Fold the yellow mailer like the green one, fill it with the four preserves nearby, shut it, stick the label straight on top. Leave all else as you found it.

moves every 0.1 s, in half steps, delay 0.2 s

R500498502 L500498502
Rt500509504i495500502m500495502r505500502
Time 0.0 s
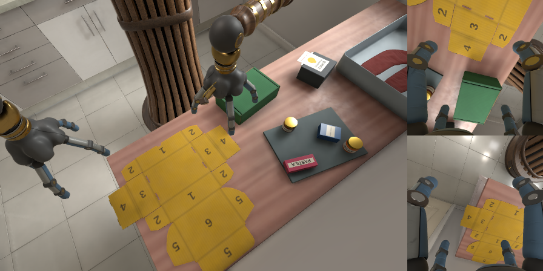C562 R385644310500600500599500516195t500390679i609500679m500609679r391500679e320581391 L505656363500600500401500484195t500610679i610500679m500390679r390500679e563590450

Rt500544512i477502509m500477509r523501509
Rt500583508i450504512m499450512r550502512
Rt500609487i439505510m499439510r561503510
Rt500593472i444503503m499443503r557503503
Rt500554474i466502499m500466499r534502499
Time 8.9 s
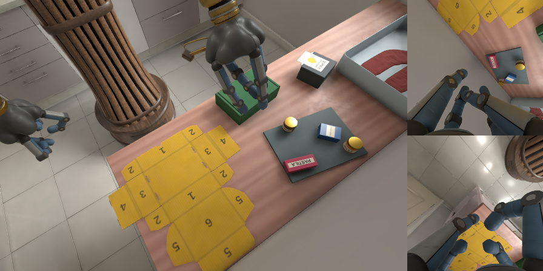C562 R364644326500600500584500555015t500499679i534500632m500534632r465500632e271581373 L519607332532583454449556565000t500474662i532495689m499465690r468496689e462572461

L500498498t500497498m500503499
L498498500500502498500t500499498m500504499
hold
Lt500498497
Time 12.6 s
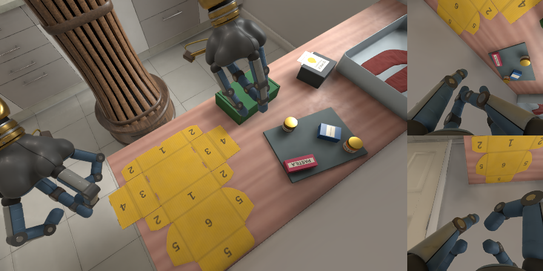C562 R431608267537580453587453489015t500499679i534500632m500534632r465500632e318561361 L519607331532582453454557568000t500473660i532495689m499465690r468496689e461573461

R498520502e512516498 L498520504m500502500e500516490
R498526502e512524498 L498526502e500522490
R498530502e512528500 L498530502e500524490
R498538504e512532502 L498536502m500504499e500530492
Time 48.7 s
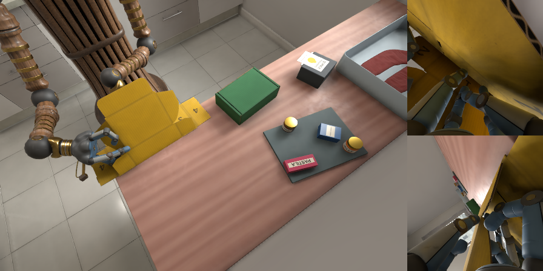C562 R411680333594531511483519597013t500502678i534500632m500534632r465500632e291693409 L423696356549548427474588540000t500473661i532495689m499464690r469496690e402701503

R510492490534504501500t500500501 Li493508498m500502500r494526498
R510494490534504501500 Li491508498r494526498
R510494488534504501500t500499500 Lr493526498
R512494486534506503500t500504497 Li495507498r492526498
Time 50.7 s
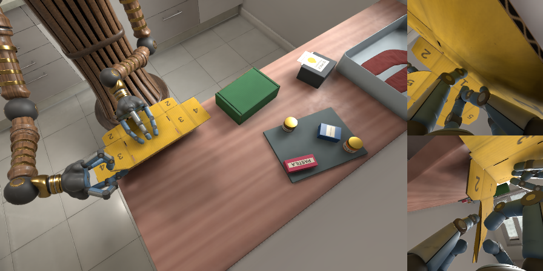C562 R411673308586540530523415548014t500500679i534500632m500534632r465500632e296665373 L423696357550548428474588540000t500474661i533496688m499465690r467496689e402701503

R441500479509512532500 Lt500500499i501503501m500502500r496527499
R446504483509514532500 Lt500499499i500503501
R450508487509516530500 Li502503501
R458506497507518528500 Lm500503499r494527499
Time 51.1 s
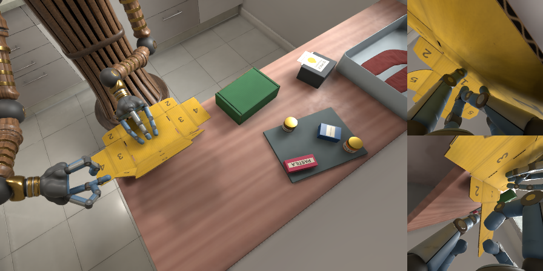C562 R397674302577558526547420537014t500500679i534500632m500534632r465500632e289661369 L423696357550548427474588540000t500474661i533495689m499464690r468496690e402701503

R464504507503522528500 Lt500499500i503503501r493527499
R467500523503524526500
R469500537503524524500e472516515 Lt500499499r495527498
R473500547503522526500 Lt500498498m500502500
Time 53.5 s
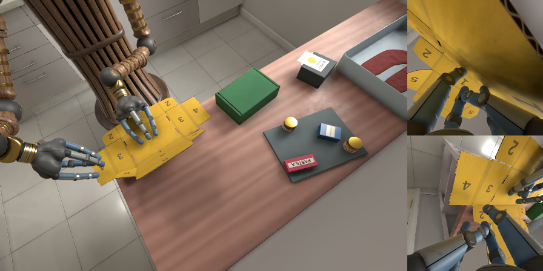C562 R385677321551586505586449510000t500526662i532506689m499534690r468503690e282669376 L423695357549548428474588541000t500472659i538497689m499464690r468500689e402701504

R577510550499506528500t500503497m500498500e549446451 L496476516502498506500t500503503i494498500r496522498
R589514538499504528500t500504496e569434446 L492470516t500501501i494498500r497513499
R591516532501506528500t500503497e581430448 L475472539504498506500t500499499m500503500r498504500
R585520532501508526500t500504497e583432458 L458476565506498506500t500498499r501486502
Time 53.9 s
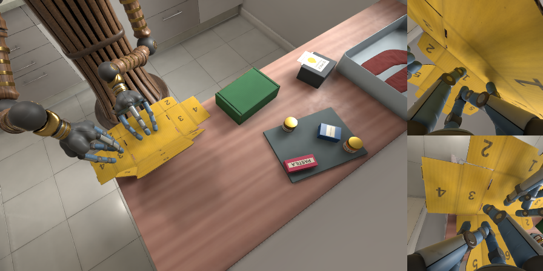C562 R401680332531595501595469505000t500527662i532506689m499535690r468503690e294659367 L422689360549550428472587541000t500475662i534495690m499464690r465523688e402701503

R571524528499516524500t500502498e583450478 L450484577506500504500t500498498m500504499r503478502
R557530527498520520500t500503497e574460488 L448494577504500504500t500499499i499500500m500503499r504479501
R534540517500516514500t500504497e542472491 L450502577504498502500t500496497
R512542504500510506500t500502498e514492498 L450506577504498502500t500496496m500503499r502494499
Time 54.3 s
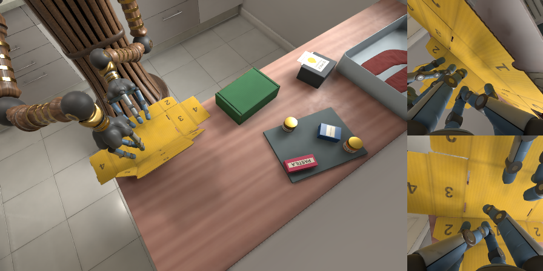C562 R417686339512599499599488494000t500526662i532506689m499535690r468503690e312647361 L412686375547555430469584545000t500474662i532495689m499465690r466502690e390703512

R500534500t500504497 L448512577504498502500t500499499
R498524502 L452516571504498502500t500497498
Rt500501499i499500500m500497499r499500500 L471512545t500499499m500502500
Rt500503497i499499500r498500500 L492506516t500497497m500502500
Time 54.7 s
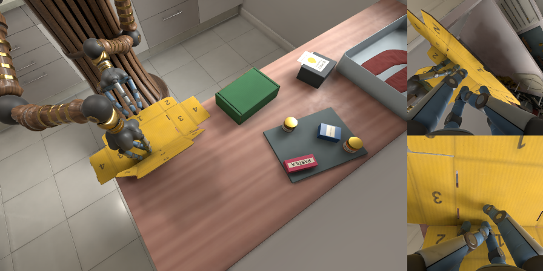C562 R418692339509600498599491490000t500527662i532506689m499535690r469504690e313646361 L401688392546557432467582547000t500473661i532495690m499465690r468497689e371701529

R502514502t500502498r499499500 Lt500501500
Rt500503497i500498501m500498499r500499500 Lt500499499m500505499
Rt500502498i501499501 Lt500498498m500504499
Lt500495496m500504499
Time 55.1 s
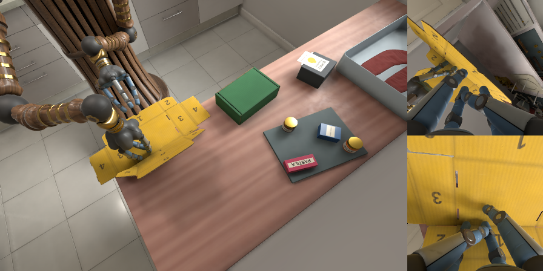C562 R418692339509600498599491490000t500527661i531505689m499534690r468503690e313646361 L400689394546558433467582547000t500473661i532495689m499464690r468496689e369700531

Rt500501499i496499499m500502500 Lt500499499m500503499
Ri503499500m500502501r499501500 Lt500498498e516504494
Rm500497500 Lm500503499e526506493
R500514504t500501499i499500499m500496500 Lm500501500e526504493
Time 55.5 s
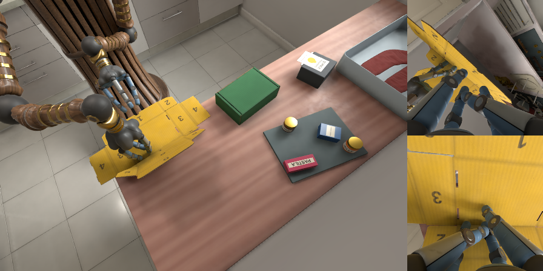C562 R418692339509600497599491490000t500527661i526505689m499536690r469503689e313647361 L400689393546557433467582547000t500473661i532495689m499465690r468496689e371701531

Ri507501501m500498500 Lt500499499e524504491
Rm500497500r497501501 Le524504491
hold
Ri509500502 Lt500499499m500503499e520502492
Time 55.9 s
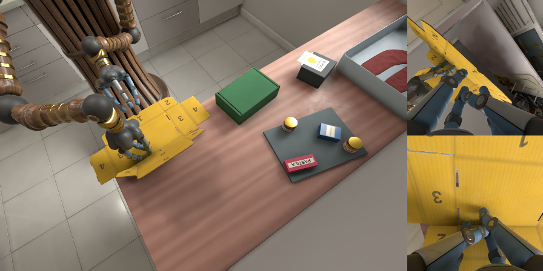C562 R418692339509600497599491490000t500527661i523505688m499536691r470503689e313647361 L400689393546557433467582547000t500473661i532495689m499463690r468496689e376702530

Rt500501499m500497499 L500506502
Ri507500501m500498499r496501501 L494528510e503498522
Ri507500501m500497499 L492550514m500502500
Ri508500501m500496499r495501501 L498554504
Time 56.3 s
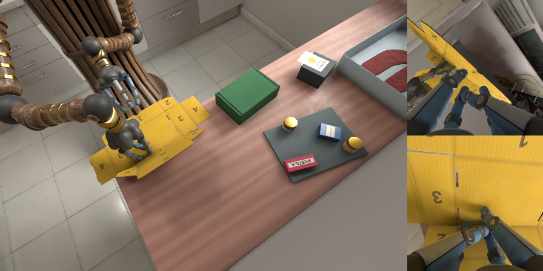C562 R418692339509600497599491490000t500526662i525505689m499536690r470503689e313646361 L399692394546558433467582547000t500473661i532495689m499465690r468496689e378702532

L508546490
Ri507500501 L517526476m500504499
Rr495501501 L523506467
L529490473
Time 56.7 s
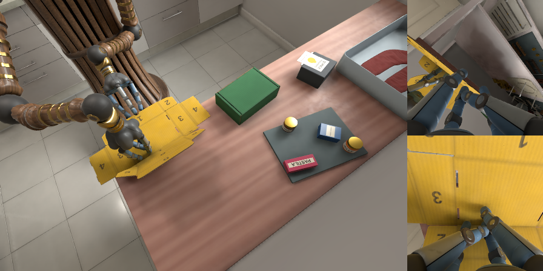C562 R418692339509600497599491490000t500526661i525505688m499535690r469503689e313646361 L400702392547557433467582547000t500473661i532495689m499464690r468496689e377701535

L532474483
Rr494501501 L520456492r501500500
Ri509499501r494501501 L512444494
Ri511498502 L512440486i501495500m500502500
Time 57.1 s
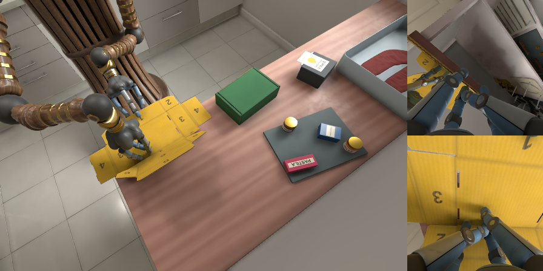C562 R419692339509600497599491490000t500526661i524507688m499535690r468504690e313646361 L406698388546558433467582547000t500473661i531498689m499465690r468497689e380702530

Ri513498502 L517444478
Ri515497502r497501500 L523452467i500493500r500498500
Ri516497502 L529462461m500504499
Ri516496501r498501501 L533472455t500499499r500497500
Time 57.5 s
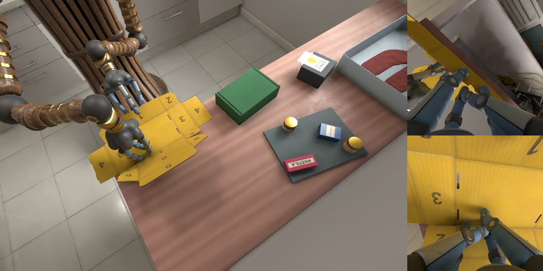C562 R419692339509600499599490490000t500526661i522507688m499535690r467504690e313646361 L409687384546558433467582547000t500473661i532499690m499464691r468498689e386703520

Rr496501501 L535484451i501490500
Ri515495503r497501501 L535498453496498498500m500503499r500500501
Ri519494505r497500501 L531508457494498496500t500499499i503489500r500501500
Ri516497503r498499501 L523516467490500494500i504491500
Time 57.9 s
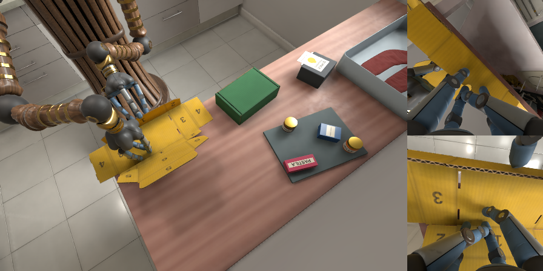C562 R419692339509600498599490489000t500526661i533505688m499535690r467505690e313646361 L416683373547557433467582547000t500473661i530496689m499465690r468495690e396702505

Ri506497503 L516516480486500492500m500502500
Rr497498500 L508512492i504495500
Rr495498501 L500500502498500500500m500502500
Ri505497502r497497500 L486484520508500506500t500497497i504499501m500503499
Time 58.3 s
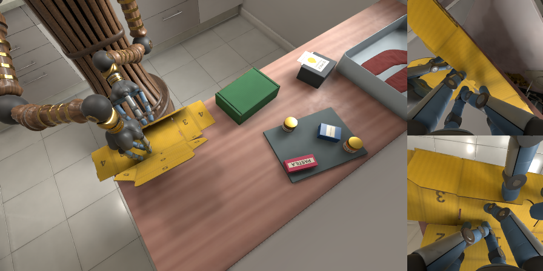C562 R419692339510600498599490489000t500526661i534505689m499535690r467505690e313646361 L420686368549551429471586542000t500473661i531489689m499464690r468496689e395702507

Ri508498502r499497500 L473474541514500510500
Ri506498502 L463484555
Ri505498501r500497500 L459502559t500497497i502501500m500501500
L459522557t500497497i501502500
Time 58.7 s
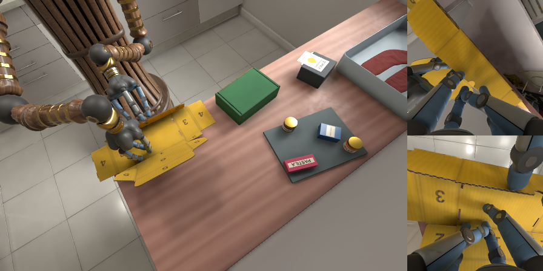C562 R419692339510600499599490490000t500526661i533504690m499535690r466505690e313646361 L415682376546557432467582547000t500472660i534487689m499465690r468496689e394702507

Ri505499501r501496500 L467532549i501503500
L483522528t500497497i499506500
Rr502496500 Li498505500m500504499
L500502500t500497497i498504500m501505499
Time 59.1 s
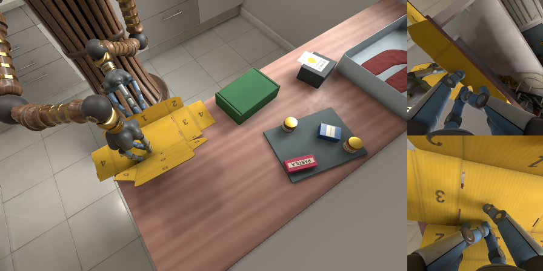C562 R419692339510600499599490490000t500526661i533504690m499535690r466505690e313646361 L408687385546557432467582547000t500472660i534490689m499462691r468496689e387703518

Ri505499501r502495500 Lm501506499
Rr502495500
Ri504500501r502495500 L504500504502504502500m501507499
R498518504r503495500 L522496517506516504500m501509498
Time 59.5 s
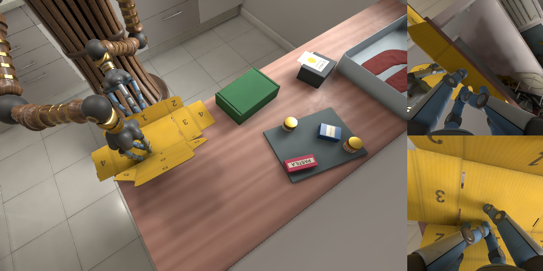C562 R419692339510600499599490490000t500526661i533504690m499535690r467505690e313646361 L408687385547557432467582547000t500472659i532495689m499463691r468496689e386703520

R498520504r502494500 L541492533508528504500m501510498
R498524504r499494500 L547490539508534504500
Ri504500501r500494500 L545492537508536504500m500504499
R498524502r501494500 L545494531508536504500t500498497m500503499
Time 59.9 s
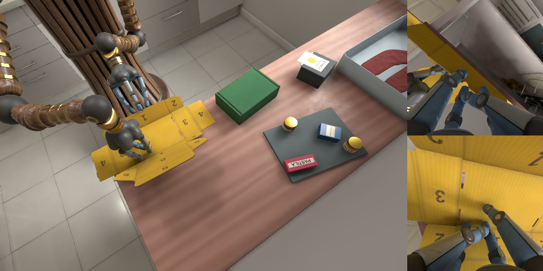C562 R419692339510600499599490490000t500526661i532505690m499535690r468504690e313647361 L415686391532562428475579556000t500472660i532495689m499464690r468496689e383703526

Ri505500501r499496500 L543498529506534502500m500502499
L541500527506534502500t500499498
L541500527506536502500t500500499m500501499
Rr497498500 L541498523506536500500m500500499
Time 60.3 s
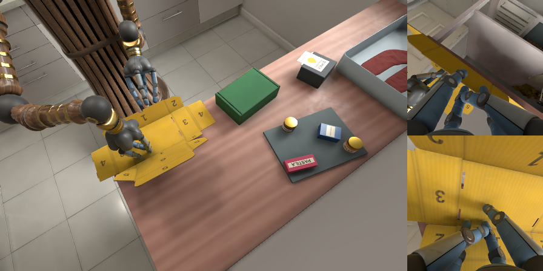C562 R419692339510600500599490490000t500526661i532505690m499535690r471502690e313647361 L423685398511566425490575565000t500472659i532495689m499464690r468496689e383703526

Rr496499500 L539500523506536500500
Rr495499500 L537500521506536502500t500499500m500502500
Ri505500501r494500500 L536502519506536502500t500498500
Rr493500500 L534502517504536500500m500498501
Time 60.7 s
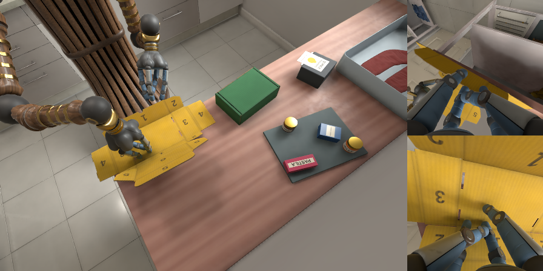C562 R419692339510600501599490490000t500526661i532505690m499535690r473501689e313647361 L431685403490568428509573568000t500472659i532495689m499464689r468496689e391703520

Rr491501500 L532500517502536500500t500499499
Rr489501500 L530500517500536502500m500499500
Rr488502500 L530502515500534502500m500502500
Rr487502501 L530502513500534500500t500498499
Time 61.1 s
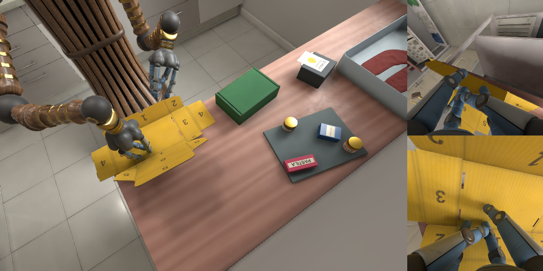C562 R418692339510600500599491490000t500526661i532505689m499535690r469501688e313647361 L437685408470569434527573563000t500471659i532495689m499462690r468496689e402702513

Rr491503501 L528500511500534500500t500499500
Rr493503502 L520498506500526502500t500497498e554488485
Rr495503502 L514498504500518502500t500499499m500503500e548490501
L512500504500516500500e546492507
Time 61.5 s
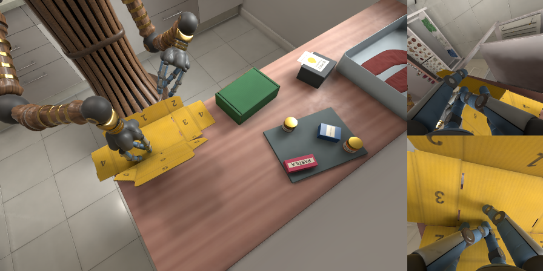C562 R419692339509600501599491490000t500526661i531505689m499535690r465502687e313647361 L443685410455568442541573554000t500471659i532495689m499462691r468496689e413700507

Rr495503502 L510500502500514500500m500505499e544492507
Ri506500501r496503502 L512502502500516500500e550488509
L518502502500526500500e572478510
L524502499500534500500m500505499e590470510
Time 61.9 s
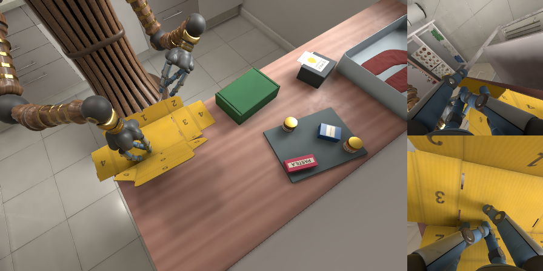C562 R418692339509600500599491489000t500526661i531505689m499535690r466502688e313647361 L445685411449568447546573550000t500471660i532495689m499462691r468496689e421699509

Rr496503502 L526502499500536500500e594464506
Ri504500501r496504502 L526502491500532500500e590458502
Rr492504502 L529500467500518500500t500499499m500504499e588454500
Rr495504502 L533500445500506500500e586450496
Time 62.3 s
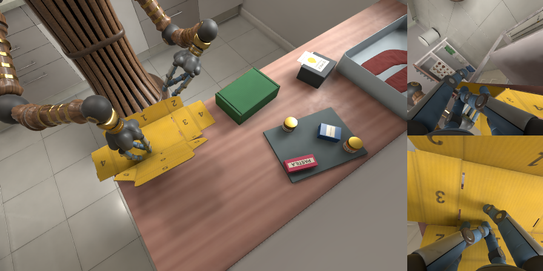C562 R418692339509600499599491489000t500526661i533505689m499535690r468502689e313646361 L450686411436568463558573535000t500471660i532495689m499463691r468496689e444690511

Ri503500501r496504501 L532500435t500500499e582446490
Rr495505501 L530500429m500503499r498501501e572444480
Rr493505501 L522500425498498500500m500502499e551454465
Ri504500501r494505501 L508498424t500498499r497500501e531466453
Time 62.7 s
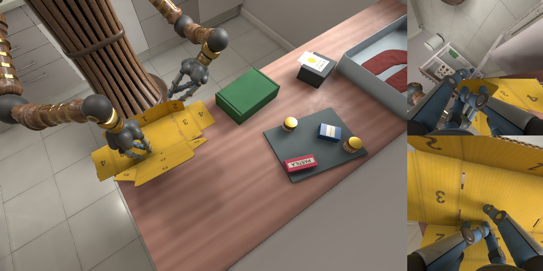C562 R418692339509600499599491489000t500526661i532505689m499535690r469502690e313646361 L458686398435568466559573533000t500472660i532495689m499464690r470497689e462678509

L492498426e515474452
L476500435m499501500r499500500e503484458
Rr494506501 L459506453t500500499m498502500
L455508471r501500500
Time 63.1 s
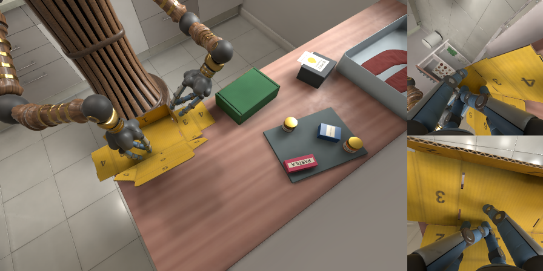C562 R419692339509600499599491489000t500526661i532505689m499535690r469502689e313646361 L458686382435568466559574533000t500471659i532495689m500465689r467497690e467671498

L472506487m499502500
Rr494506501 L498500500t500499498m500501500
L535494521500498498500t500499500i501498501
L563490534502500496500i502498501
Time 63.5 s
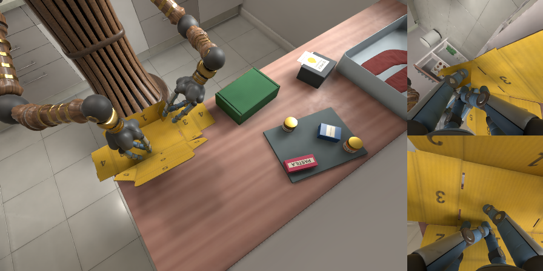C562 R418692339509600499599491489000t500526661i532505689m499535690r469503689e313646361 L452688379435568465559574533000t500472659i531496689m499464690r468497690e465672496

Rr493506501 L579490536506500490500i500499500r499500500
Rr493507501 L581494520510500484500t500500499i498500499e544458501
L572498482513500476500i499501499m500501500r500500499e551436469
L557498455515500474500i498501499
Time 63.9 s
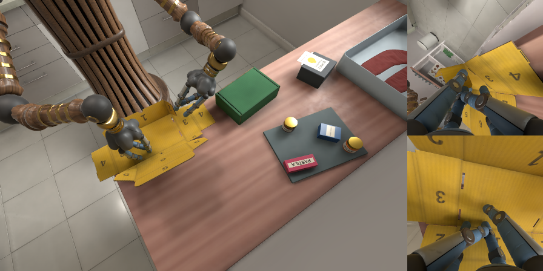C562 R418692339509600499599491489000t500526661i532506689m499535690r468503689e313647361 L469686385440573468564568536000t500472660i527494689m499463690r468497690e472667499

L529498465510500482500t500498499i507500501
Lt500499499m500502499
Lm500503499
Lm500502499
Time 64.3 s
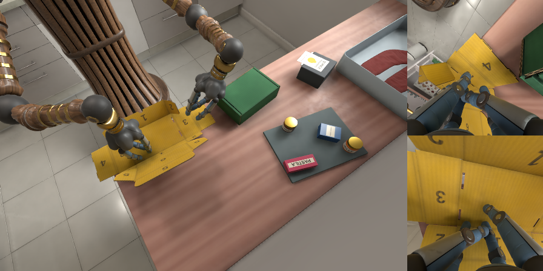C562 R418692339509600499599491489000t500526661i532506690m499535690r469503689e313646361 L477686380450583474572556540000t500472660i523495688m499463690r468497689e478658492

Lt500499500m500506499
Lt500498499m500504500
Ri504499501r493508501 L496502498
L496502496t500499499m500502500
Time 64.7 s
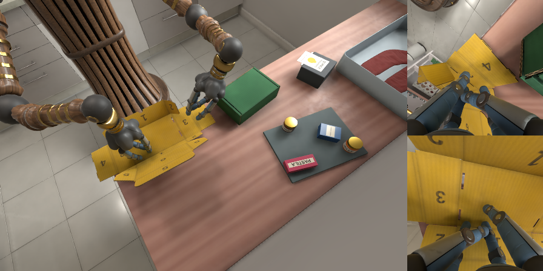C562 R418692339509600499599491489000t500526661i532506689m499535690r468503689e313647361 L477686380450583473572556540000t500472660i524495688m499464690r468497689e477658492

Lm500505499
Lm500504499
Lt500500499
hold
R500522502 L496508494504500492500t500502501
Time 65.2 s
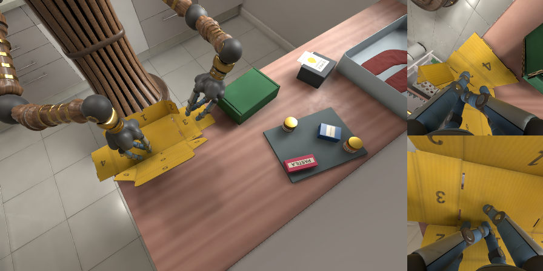C562 R418692339509600499599491489000t500526661i532506690m499535690r468503689e313647361 L477687379450583473572556540000t500472660i524495688m499464690r468497689e477658492

R500518502 L494524482512500480500m500503499
R500514502 L494532480511500478500t500501502
R498510500 L494530490t500499499
R496508500500498500500 L494518500t500499499
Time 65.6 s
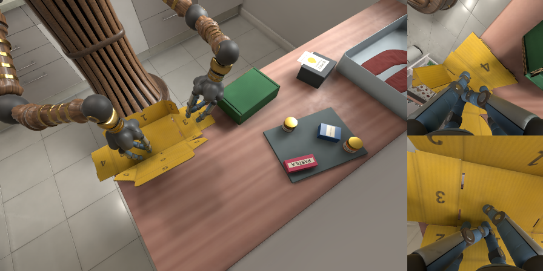C562 R419692339509600499599491489000t500526661i532505689m499535690r467506689e313646361 L476690377458588478577547543000t500474661i524495688m499465690r468497689e477656488

R492508496500496500500i504499501r495502501 L486510502500496500500t500499500r501500500
R490508492498494500500 L478508503502494500500t500498499m500502500r502501500
R486508488498492500500 L474510501t500499499r502501500
R484508486500494500500r498499501 L470510501504496502500t500497497r502500500
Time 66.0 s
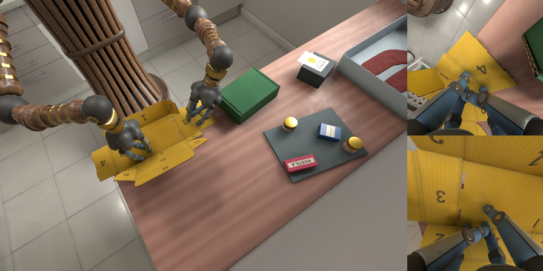C562 R418692339509600499599491491000t500526661i533507690m499535690r465510690e313646361 L476693376462589477577545545000t500473662i524495688m499465690r468496689e476658490

R486508486500494500500i502496501r499499501 L470510501504496502500t500498499m500504499
R486508488498494500500r499498501 L472510501502496502500t500499499
R486508488498494502500i500496500r495497501 L472510501502496504500t500497498
R488508492i498496500r497496501 L476510501t500499499m500503499
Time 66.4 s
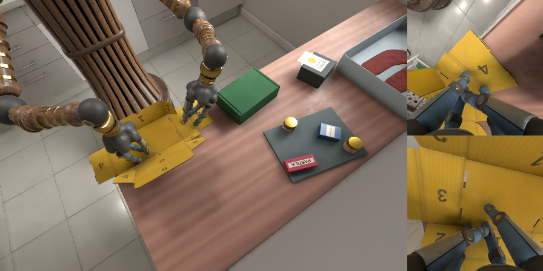C562 R416692336509600500599491496000t500526661i535507690m499535690r466510690e310646360 L472693376464590475576544548000t500473661i524495688m499464690r468497690e474661491

R494508494498498500500i498496499r498495501 Lt500498498m500502499
R496508496498498500500i500496500r498495501 L490510498504502502500t500501500m500501500
Rr497495501 Lt500499498
Ri500496500r497495501 Lt500499499
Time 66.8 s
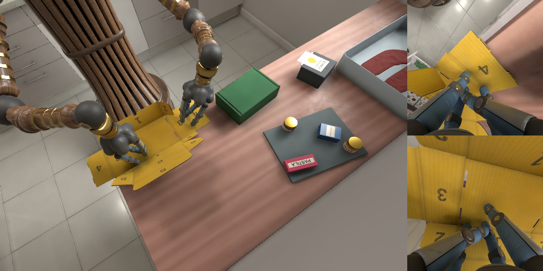C562 R415692335509600500600491498000t500526661i535506690m499535690r466506690e310646360 L469693377464589474574545550000t500472660i524495688m499464690r468497690e474662492

R494510500r497494501 L496500500502504504500t500496496
R494514500i499496500 L506480500500508508500t500495496m500503499
R494520498i498496499r498495500 L528470489498506510500t500499499m500504499e522466481
R494524498i497496499r499495500 L553474475494504512500m500503499
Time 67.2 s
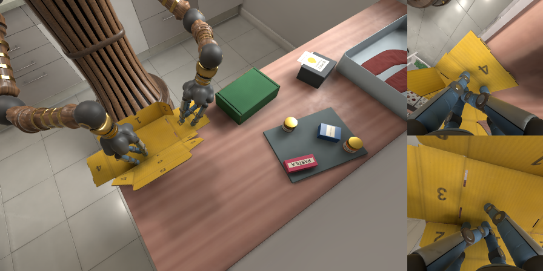C562 R415692335509600500600491498000t500526661i535506690m499535690r466505691e310646360 L469692376463589474574545550000t500472660i524495688m499463690r468497690e474662491

R494526498r499495500 L569484458494500512500t500499499m500502500r499500500
Ri495495499r497496500 L571492442494496510500t500499499
Ri495495499r499496500 L560498429494488508500m500502500r499500500
Rr498496500 L546500421496476502500m500504499
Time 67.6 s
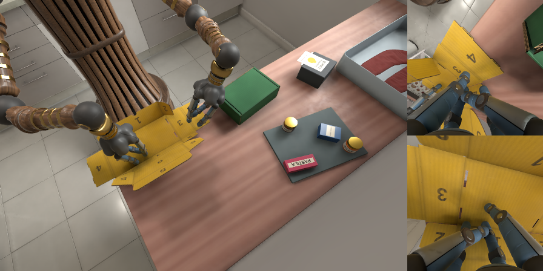C562 R414692334510600501600490498000t500526661i536506690m499535690r467503690e309646360 L482687369454584472571554546000t500472660i524495688m499463690r469497690e479650482

Ri494495499r496497500 L528498417498468498500t500499499m500505499
Rr495497500 L508498420500466496500e489478460
Ri493494499r495498499 L486500436494472502500
Ri491494499r494498499 L469502457484486512500t500499499
